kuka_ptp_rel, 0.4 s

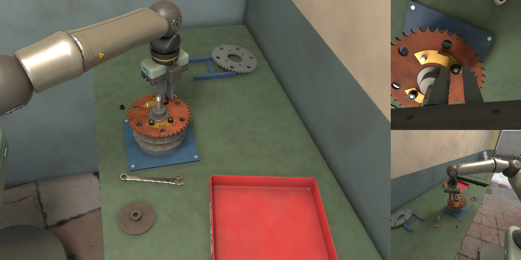R joints 36 49 74 83 -47 82 -78, 601 55 131, 0 0 -100, 90 44 0, 17. Torso joints 425. Camera 487 -669 777, 18 66 -73, 97 -22 4

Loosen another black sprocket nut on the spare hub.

PTP_REL {A1 -3.15, A2 -5.53, A3 -9.25, A4 0.02, A5 7.47, A6 -4.25, A7 42.63}
